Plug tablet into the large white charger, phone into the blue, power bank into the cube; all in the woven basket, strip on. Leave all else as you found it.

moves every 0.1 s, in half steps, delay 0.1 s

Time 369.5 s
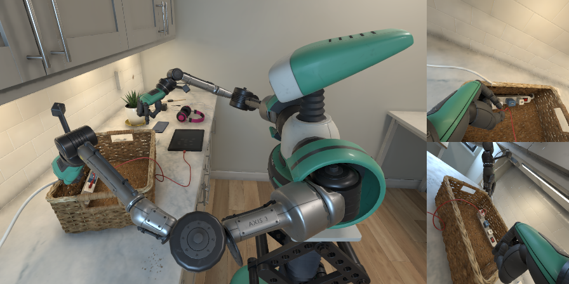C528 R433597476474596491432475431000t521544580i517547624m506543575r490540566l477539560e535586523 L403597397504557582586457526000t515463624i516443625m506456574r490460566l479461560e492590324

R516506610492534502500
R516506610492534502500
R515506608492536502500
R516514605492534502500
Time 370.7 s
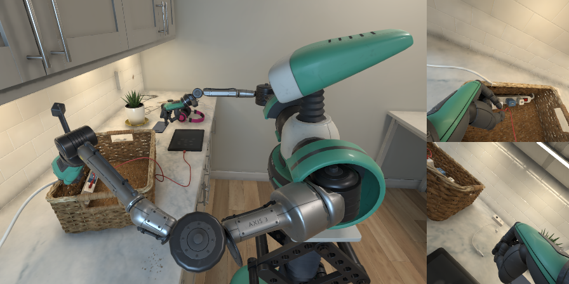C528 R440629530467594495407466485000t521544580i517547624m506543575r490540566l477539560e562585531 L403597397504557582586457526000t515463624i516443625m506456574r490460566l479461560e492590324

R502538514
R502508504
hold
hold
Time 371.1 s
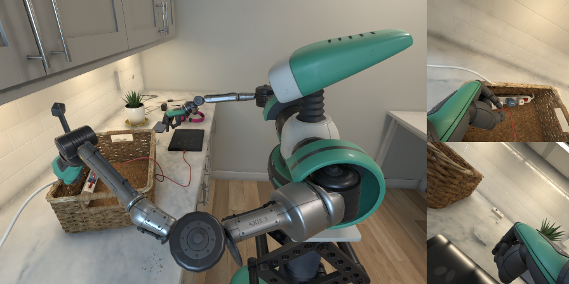C528 R440635532466594495407466487000t521544580i517547624m506543575r490540566l477539560e562586531 L403597397504557582586457526000t515463624i516443625m506456574r490460566l479461560e492590324

hold
hold
R498498501
hold
hold
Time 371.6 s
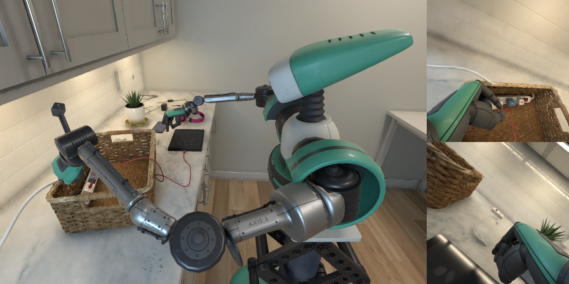C528 R440634532466594495407466487000t521544580i517547624m506543575r490540566l477538560e561586531 L403597397504557582586457526000t515463624i516443625m506456574r490460566l479461560e492590324

R500500500
hold
R500502500
R499512498
R498524496
R497530497500502500500
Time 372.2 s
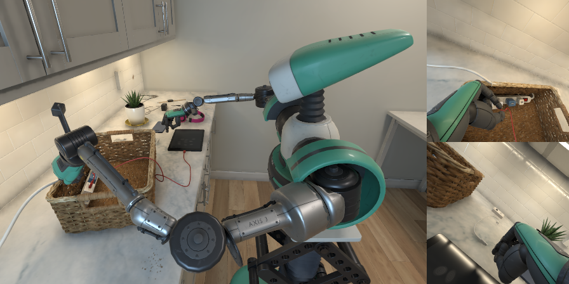C528 R439637532466594495407466487000t521544580i517547624m506543575r490540566l477538560e561587531 L403597397504557582586457526000t515463624i516443625m506456574r490460566l479461560e492590324

R497532497
R497532497500502500500
R498528496
R504520498
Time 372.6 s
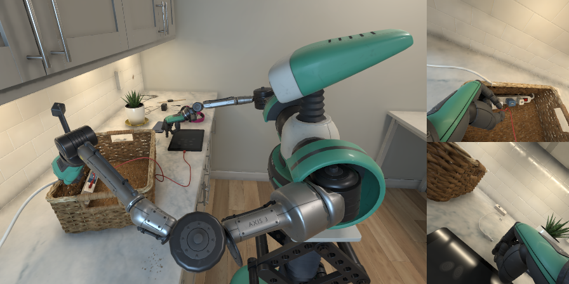C528 R439644531466594496407466489000t521544580i517547624m506543575r490540566l477538560e559589531 L403597397504557582586457526000t515463624i516443625m506456574r490460566l479461560e492590324

R512514497500502500500
R517506499
R520502500
R523500498
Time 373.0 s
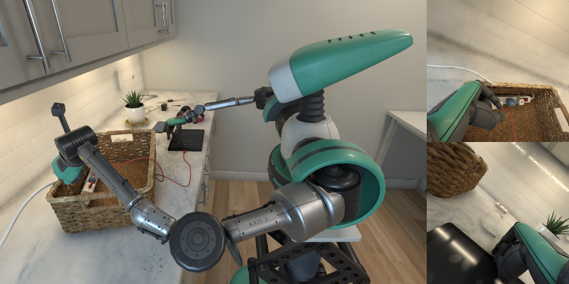C528 R442646531466594496407466489000t521544580i517547624m506543575r490540566l477539560e562587531 L403597397504557582586457526000t515463624i516443625m506456574r490460566l479461560e492590324

R530500499i500502501
R539500498
R547500498
R552500498i500497499
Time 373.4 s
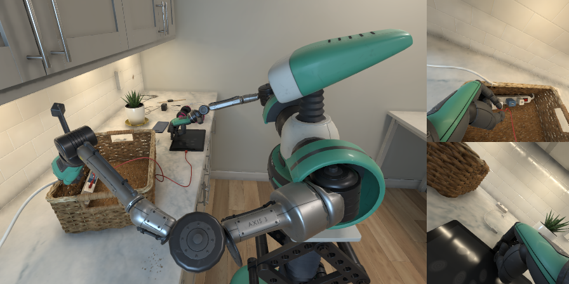C528 R449646530466594496407466490000t521544580i517552626m506543575r490540566l477539560e568582532 L403597397504557582586457526000t515463624i516443625m506456574r490460566l479461560e492590324

R552500498
R550502499
R548500500
R541496499
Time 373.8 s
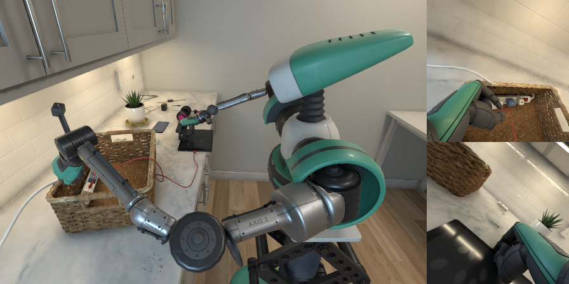C528 R460646530466594496407466490000t521544580i516553626m506543575r490540566l477539560e576575531 L403597397504557582586457526000t515463624i516443625m506456574r490460566l479461560e492590324

R532488498500498500500i501495499
R517474499i501495498
R504456500i501494498
R504428498i501496499
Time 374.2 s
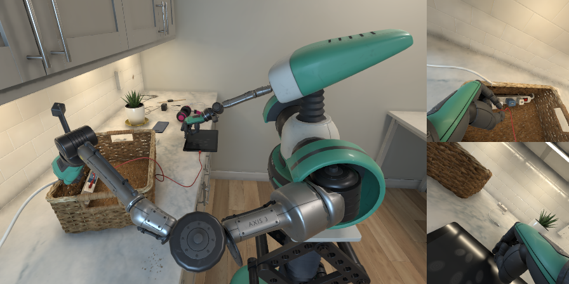C528 R464640530466594496407465489000t521544580i518546624m506543575r490540566l477539560e581572530 L403597397504557582586457526000t515463624i516443625m506456574r490460566l479461560e492590324

R505412497i500501500
R505436497e517482494
R502476499i499503501e508498498
R498496501500500500500i500501500e498504501
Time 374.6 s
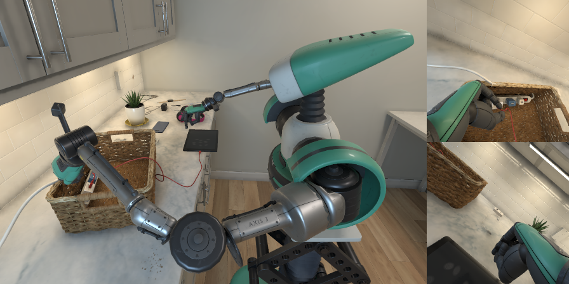C528 R465628530466594496407465489000t521544580i518547624m506543575r490540566l477539560e584567529 L403597397504557582586457526000t515463624i516443625m506456574r490460566l479461560e492590324

hold
Ri500501500
Ri500499500 B499500500
B492500500
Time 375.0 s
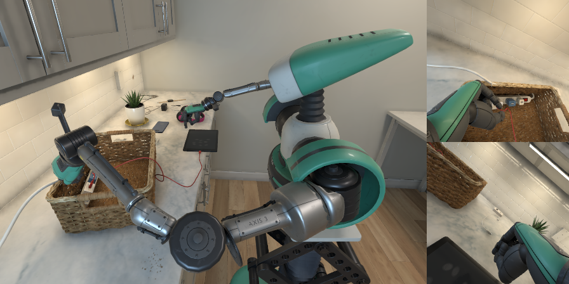C528 R465628530466594496407466489000t521544580i517548624m506543575r490540566l477539560e584568529 L403597397504557582586457526000t515463624i516443625m506456574r490460566l479461560e492590324

B479500500
Ri500501501 B464500499
B452500499
B443500499
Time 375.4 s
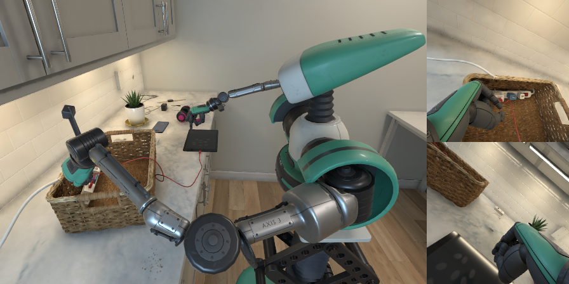C528 R474629530467594496406466489000t521544580i518547624m506543575r490540566l477539560e592568528 L412598397504557582586456526000t515463624i516443625m506456574r490460566l479461560e500590323

B440501500
B441501499
B447500499
B457500499
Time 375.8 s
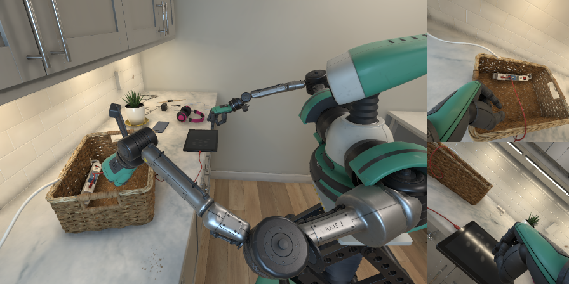C528 R501628528466594496407466489000t521544580i518546624m506543575r490540566l477539560e617568526 L439597395504557582587457526000t515463624i516443625m506456574r490460566l479461560e524590321

B469500500
B484500500
hold
hold
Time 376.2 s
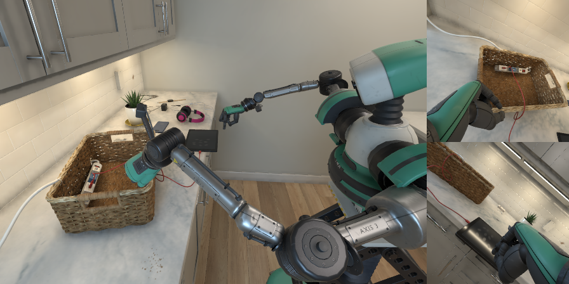C528 R513628527465594496407465490000t521544580i518546624m506543575r490540566l477539560e631568525 L451596394504557582587457526000t515463624i516443625m506456574r490460566l479461560e538590320

hold
hold
hold
hold
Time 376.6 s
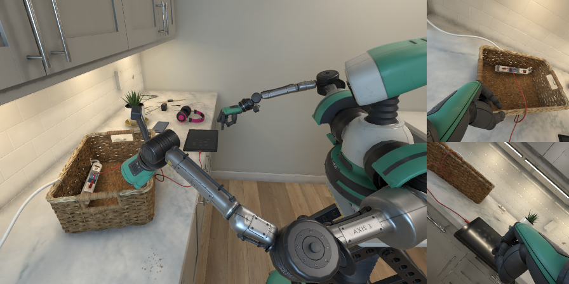C528 R512628527466594496407466489000t521544580i518546624m506543575r490540566l477539560e631568525 L449597394504557582586457526000t515463624i516443625m506456574r490460566l479461560e538590320

hold
hold
hold
hold
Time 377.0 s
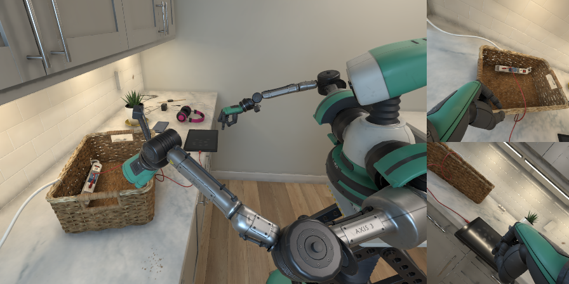C528 R512628527466594496407466489000t521544580i518546624m506543575r490540566l477539560e631568525 L449597394504557582586457526000t515463624i516443625m506456574r490460566l479461560e538590320

R506500499499502516500
R510502502498504529500
R509502505499506531500
R508504503499504527500
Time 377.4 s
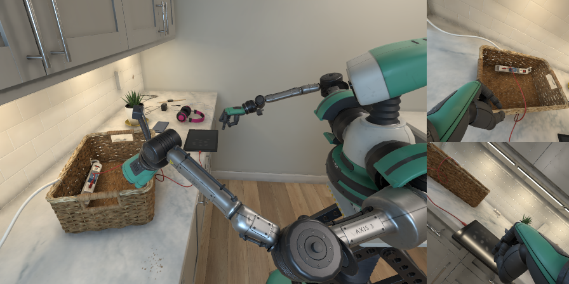C528 R512628527454589496412454492000t521544580i518546624m506543575r490540566l477539560e635570524 L449597394504557582586457526000t515463624i516443625m506456574r490460566l479461560e538590320

R507506501499504522500
R505504502499504522500
R507504501498504523500
R506504499498504525500
